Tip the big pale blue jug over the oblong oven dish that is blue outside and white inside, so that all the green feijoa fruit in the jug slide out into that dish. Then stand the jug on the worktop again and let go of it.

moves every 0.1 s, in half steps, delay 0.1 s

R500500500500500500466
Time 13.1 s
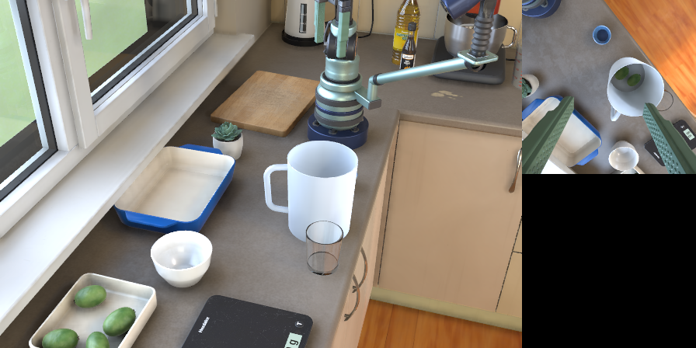C534 R535632569500600500545500411080

R498506494500506500500
R494514485500514500500
R487530469502530499500
R481546449502548499500
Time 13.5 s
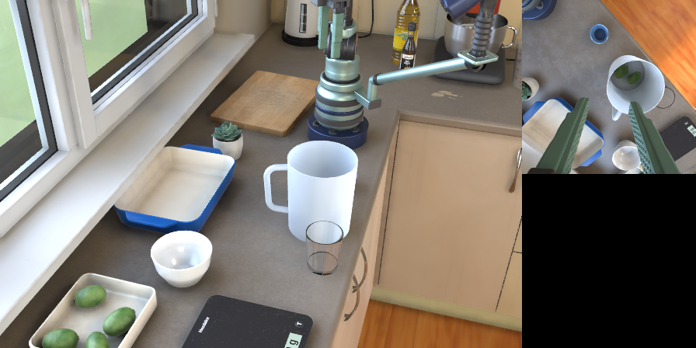C534 R534634567500600500538500408046

R476562437500562500500
R471572430500568500500
R467578427503570501500
R467580427503572501500
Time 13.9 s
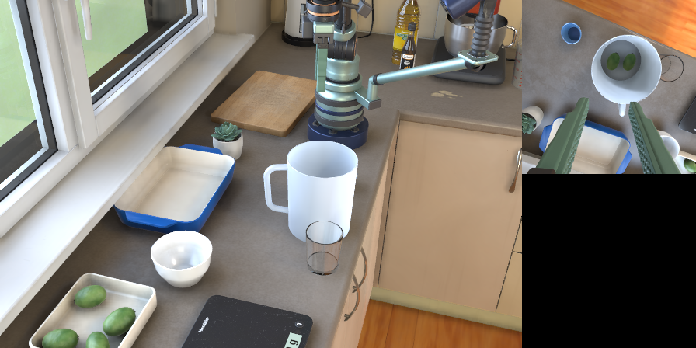C534 R528648553500600502493502400046

R468586429501570502500
R468592433499566503500
R472592443499558503500
R480584457501544502500
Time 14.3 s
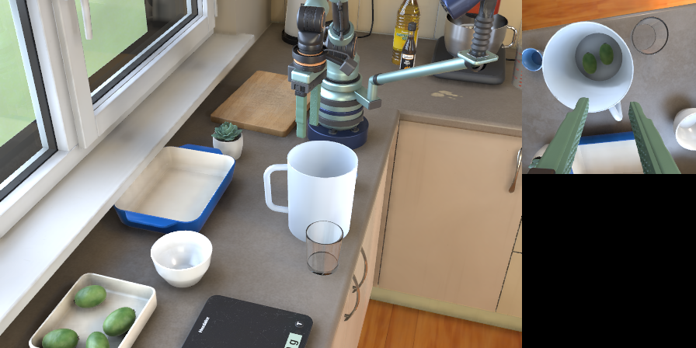C534 R522667538501600503445503417046

R487566473500526500500
R492544486498512501500
R498524494
hold
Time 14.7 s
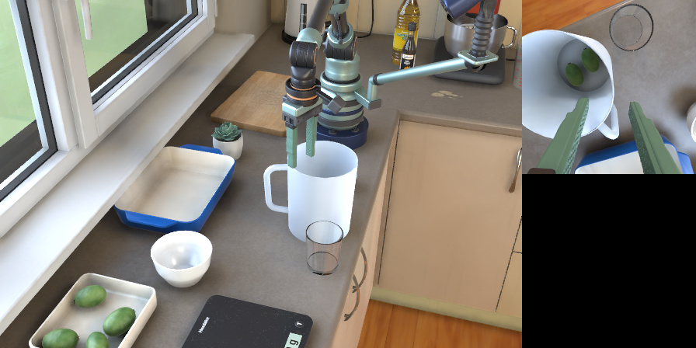C534 R519680533501600503431503428046

hold
hold
R501502502
R499514503500502500500
R497532503500504500500
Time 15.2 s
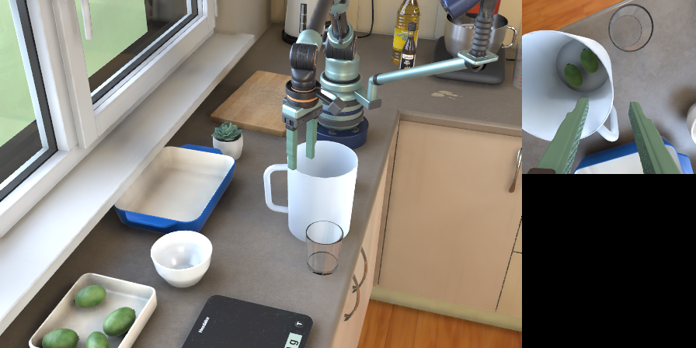C534 R519681533501600503431503427046

R497558503500504500500
R497576503500504500500
R499578503
R501568502
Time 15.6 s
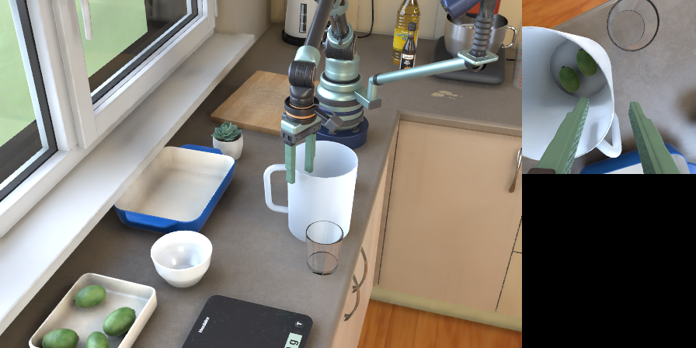C534 R519692533501600503429503430046

R500548500
R500528500
R500512500
hold
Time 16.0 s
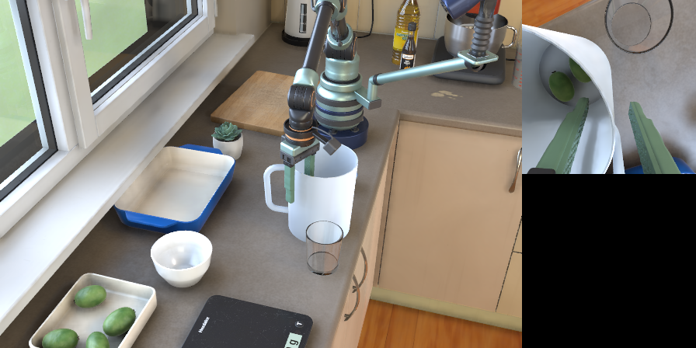C534 R519703533501600503429503430046

hold
R500500500500500500460
R500500500500500500460
R500500500500500500460
R500500500500500500471
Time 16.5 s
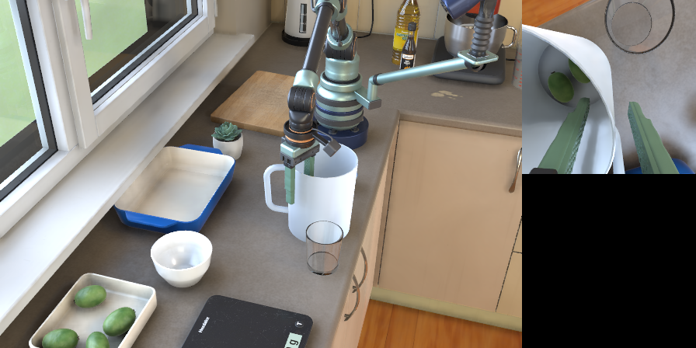C534 R519704533501600503429503430030

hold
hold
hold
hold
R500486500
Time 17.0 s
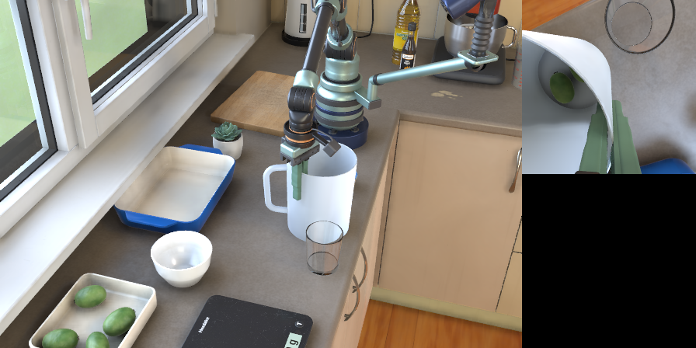C534 R519704533501600503429503430003

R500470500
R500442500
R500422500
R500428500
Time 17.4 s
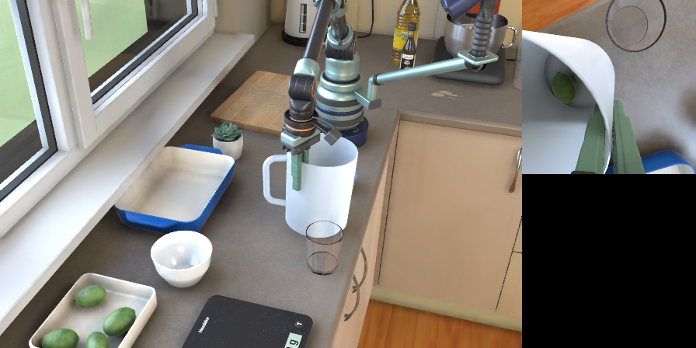C534 R519695533501600502429502430010

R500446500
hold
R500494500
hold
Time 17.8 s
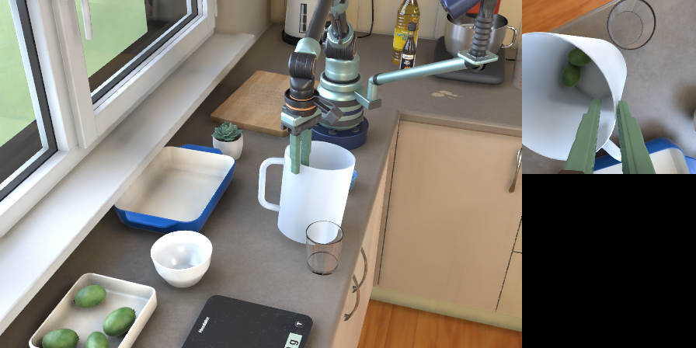C534 R519685533501600503429503430019

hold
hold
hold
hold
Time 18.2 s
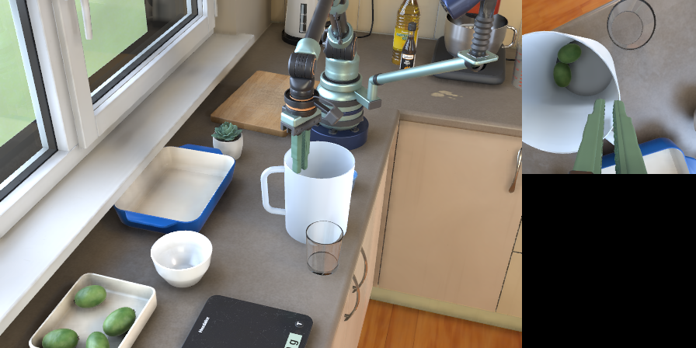C534 R519685533501600503429503430000

R494500496500498500540
R491500493500494500540
R493510494500494500540
R498522496500498500510
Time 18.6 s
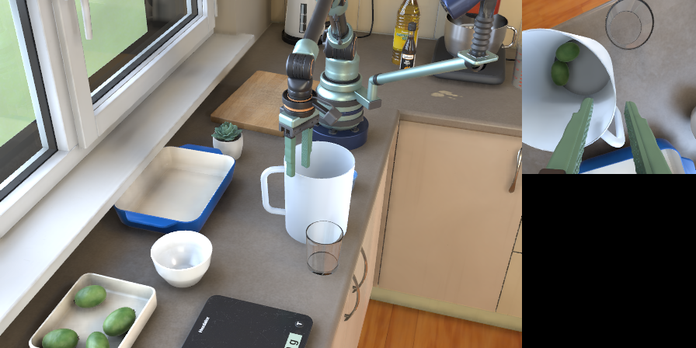C534 R518686532501600503431503428045

R500542500
R500560500
R500564500
R500554500
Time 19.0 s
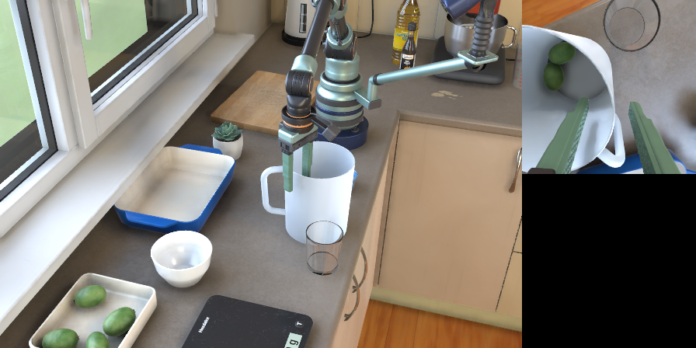C534 R518696532501600503431503428046

R501538502
R500524500
R500512500
hold
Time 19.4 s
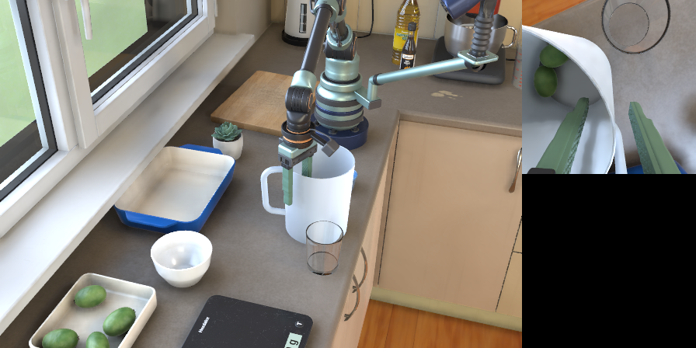C534 R518703532501600503431503428046

hold
R500498500500500500460
R500500500500500500460
R500500500500500500460
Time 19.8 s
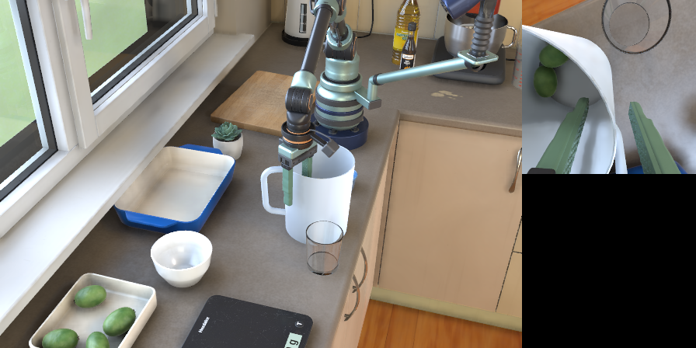C534 R518703532501600503431503428033

R500500500500500500483
hold
hold
hold
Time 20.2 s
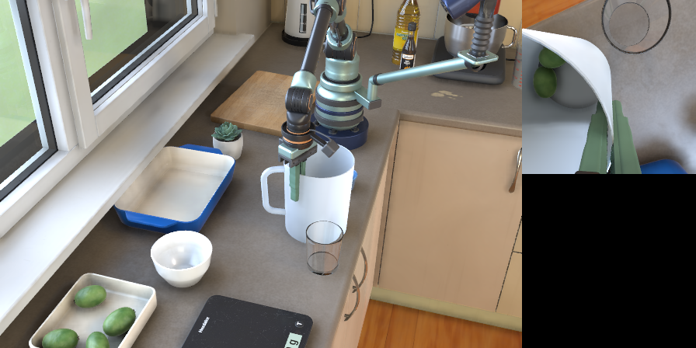C534 R518703532501600503431503428003

hold
hold
R499486498
R499470498
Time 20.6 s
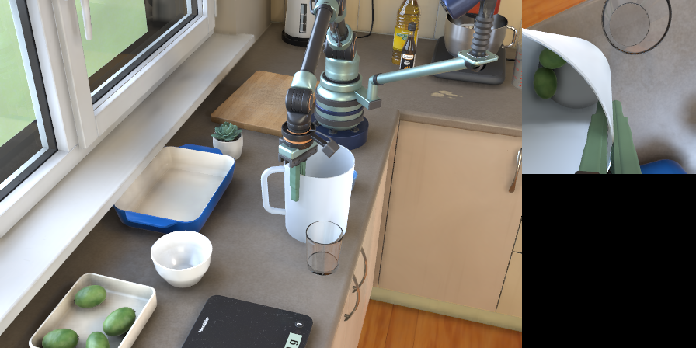C534 R518703532501600503431503428003

R498444501
R498422501
R500426500
R500446500
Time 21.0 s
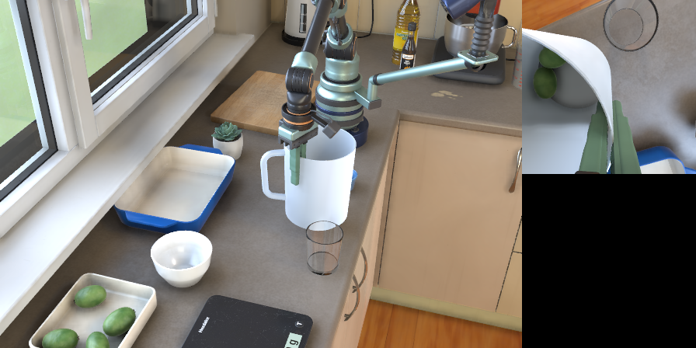C534 R518690532501600503431502428003

R500472500
hold
hold
hold
R488494507498498501500
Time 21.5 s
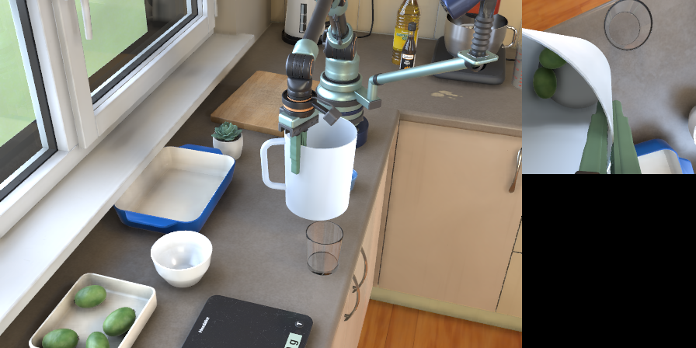C534 R518685532501600502431502428003

R474488515494496500500
R450478521484492504500
R429468523476488510500
R416460518470486517500
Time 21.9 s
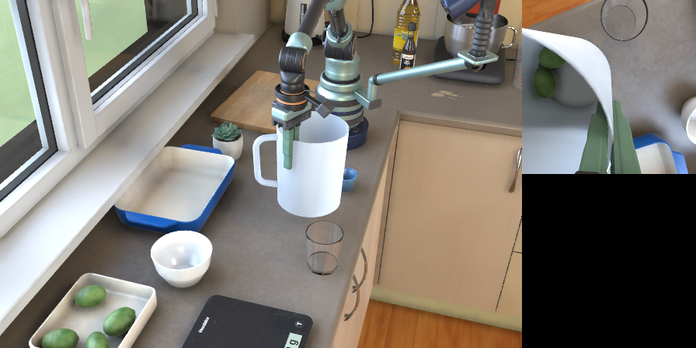C534 R512683535499600496433496426003

R411458509468486522500
R411458500468486527500
R413460495469488528500
R415462494470488532500
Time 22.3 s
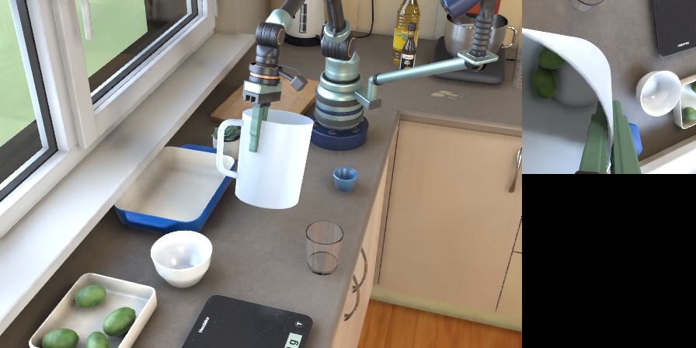C534 R493675536485594470445466424003

R419466493471488534500
R420468490472490536500
R421470488474492537500
R421472488476492541500
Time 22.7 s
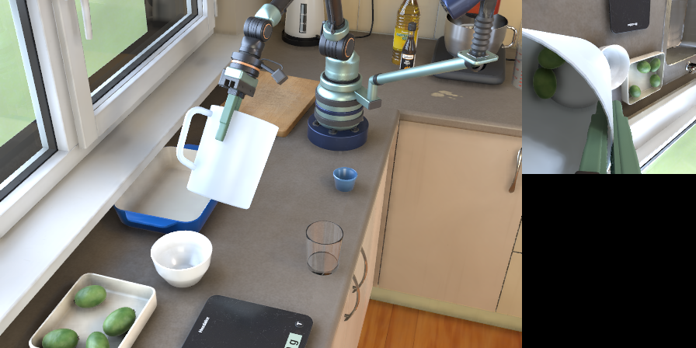C534 R475667534466578447464437431003

R423474487478494540500
R427480487478496540500
R433488489478498542500
R441498494477498542500
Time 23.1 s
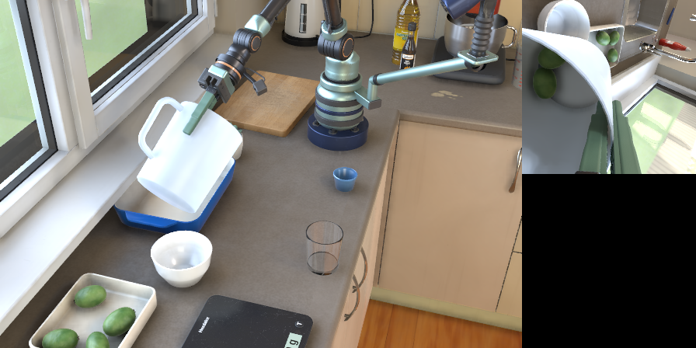C534 R458662530449553433489418444003

R452506499477500542500
R461514505476502541500
R472518510476502536500
R483520511480502530500
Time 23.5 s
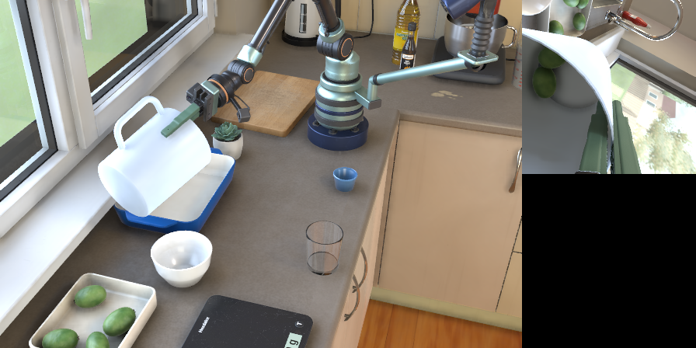C534 R447664530437521425517410460003

R492518512482502525500
R499516513483502522500
R501514513486502519500
R502512510487502516500
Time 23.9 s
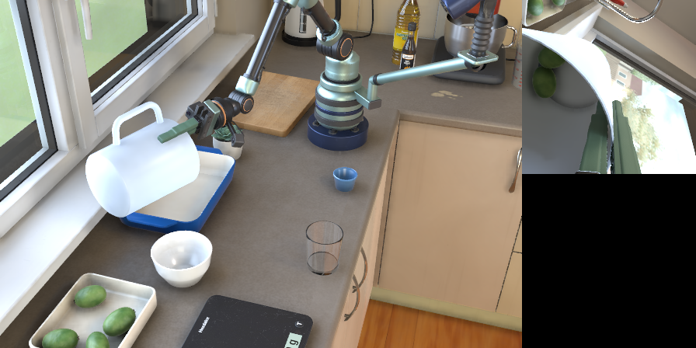C534 R445668532434497425534410473003

R504510509488500514500
R506512510488500514500
R506512510487500514500
R506512510487500516500
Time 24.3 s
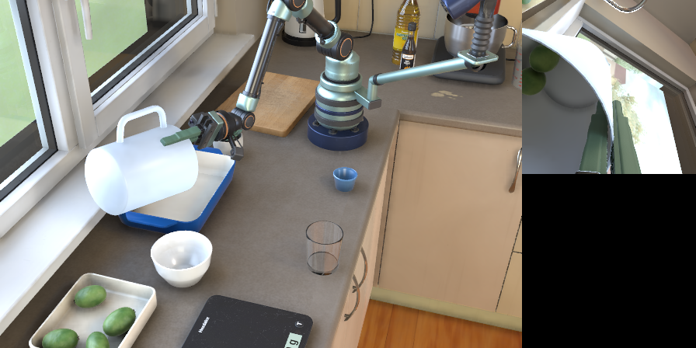C534 R446671535434484427543412481003

R509512511488500514500
R509510511489500511500
R508508508492500508500
R504504505
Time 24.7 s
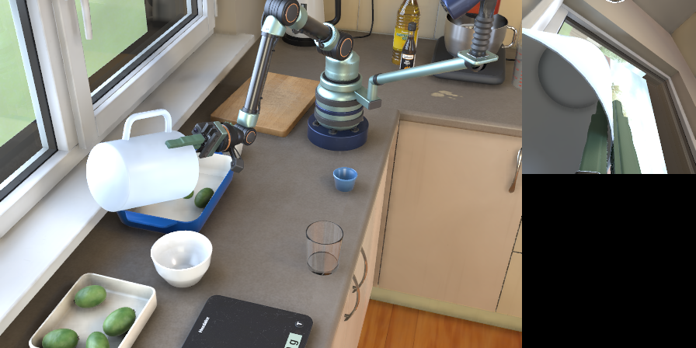C534 R447674537436471429551415489003

R503500501499500503500
hold
hold
hold
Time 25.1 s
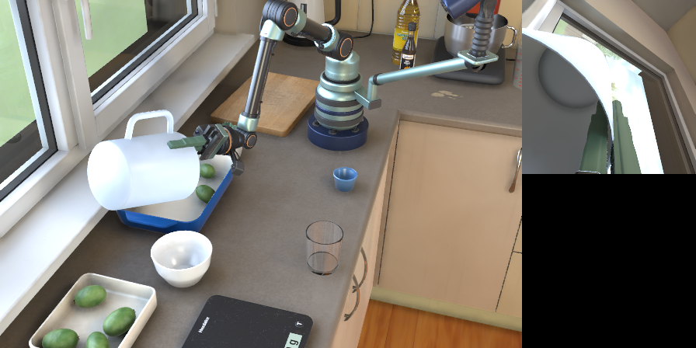C534 R448675538436468430553416490003

hold
hold
hold
hold
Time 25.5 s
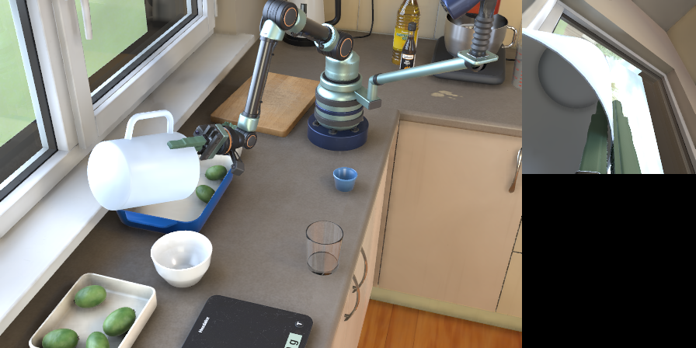C534 R448675538436468430553416490003

R504498500501500497500
R512494502505498491500
R523488503510496483500
R535484505515494474500
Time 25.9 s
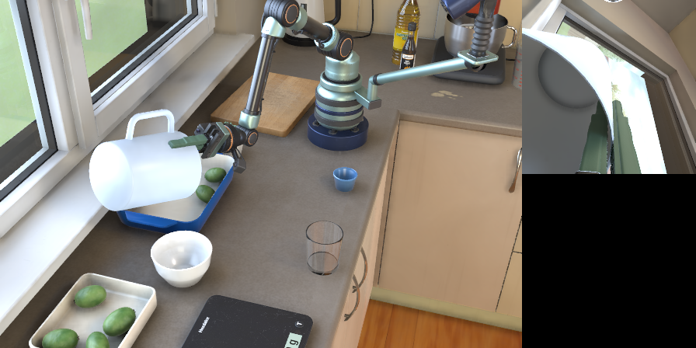C534 R449674538436472428550414489003

R546482507519492468500
R553480508521492463500
R555478507522492460500
R555480507523494462500
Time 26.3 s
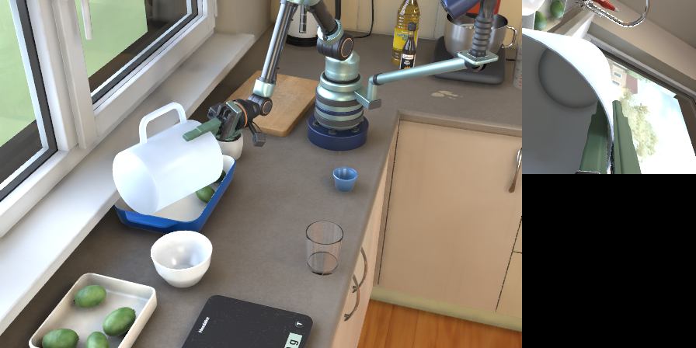C534 R458671540436500423528407477003

R554484505523494462500
R555488501522496460500
R555492501522498460500
R555498501525498461500
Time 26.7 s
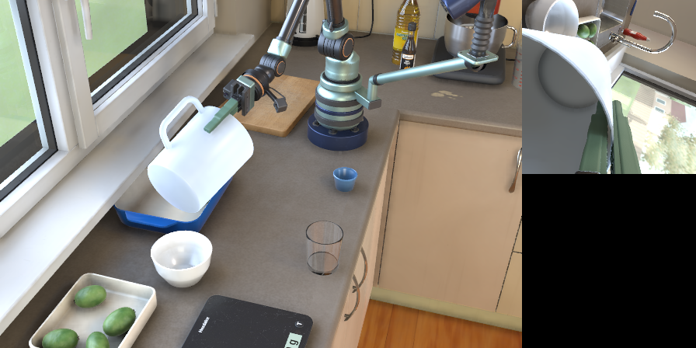C534 R470668542444533424501409460003

R554506499528500462500
R556512500528502462500
R558518504528504462500
R559526506530504463500
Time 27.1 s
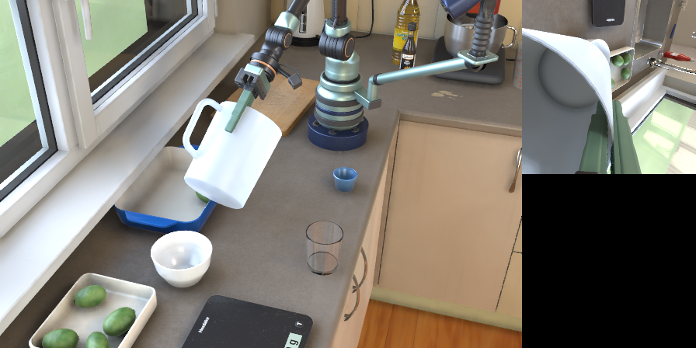C534 R482668542459563434476423442003

R559534506533506465500
R558538504534508466500
R560544499534510468500
R560548492535510470500
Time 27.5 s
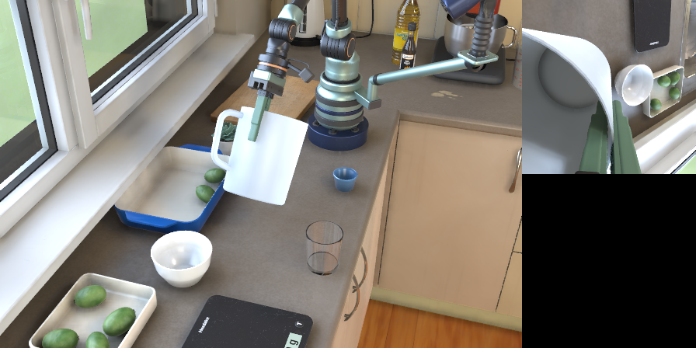C534 R495675544476586455455449427003

R559550482536512472500
R559552471536516476500
R557558461535518479500
R550560455532516484500
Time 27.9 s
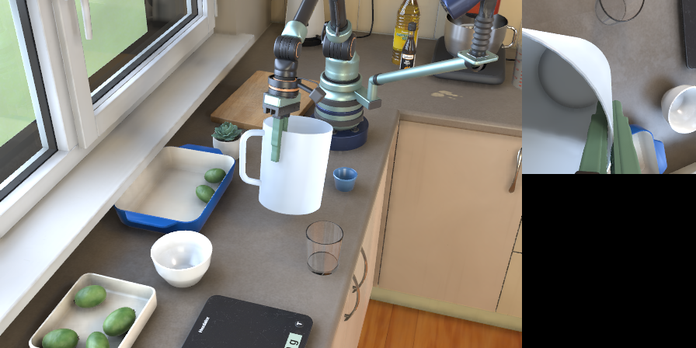C534 R508686540493598482440482422003

R538562462525512492500
R526560474514508496500
R512544486506504500500
R504528494504500498537
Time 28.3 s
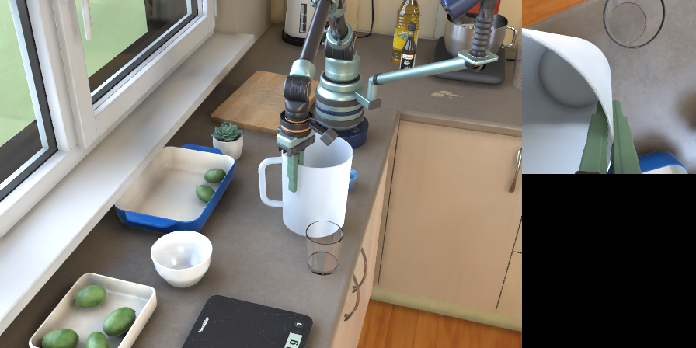C534 R517700533500600502431501427003

R500514500502500499500
hold
hold
hold
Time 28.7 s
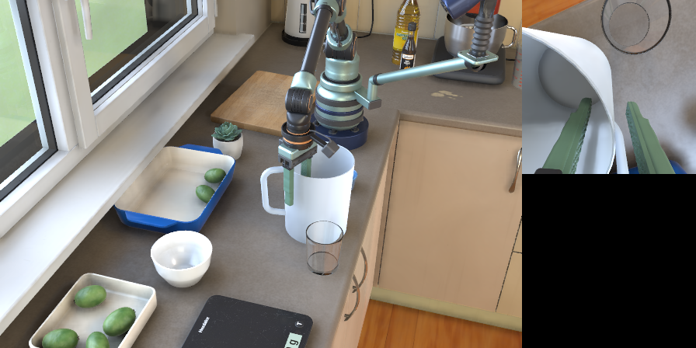C534 R518704532501600503431503428040

hold
R500484500
R500464500
R499436498
R499412498
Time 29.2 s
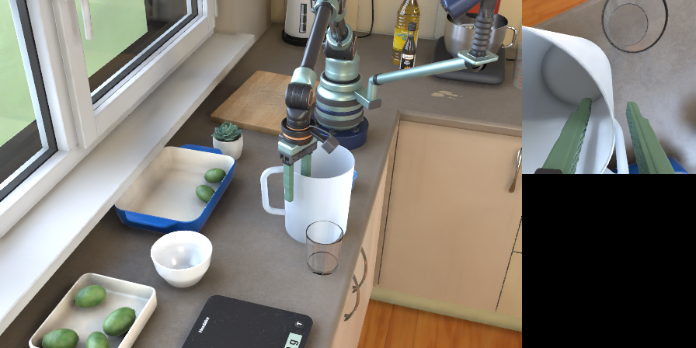C534 R518700532501600503431503428040

R500400500
R500402500
R500428500
R500456500
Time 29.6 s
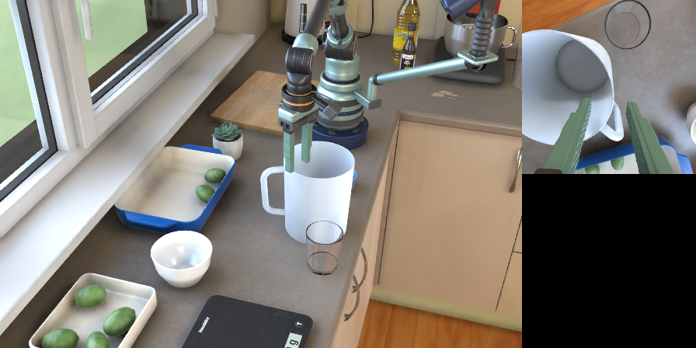C534 R518680532501600503431503428040

R500480500
hold
hold
hold
